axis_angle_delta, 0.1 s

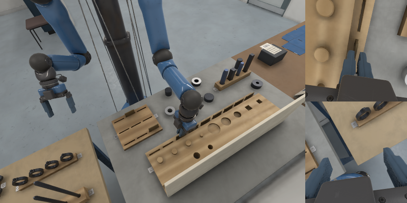R 416 -261 205, 50 0 -87, 0 -100 0, 94. L 557 255 67, 6 -16 -98, -94 -34 0, 8. Base. Camera 886 148 760, -62 0 -79, 15 98 -11

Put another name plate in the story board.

right position: 0.0 0.0 0.0
left position: -1.7 -2.2 2.7; rotation: -0.17 0.75 -0.64 0.1; gripper: 0.9
base: 0.0 0.0 0.0
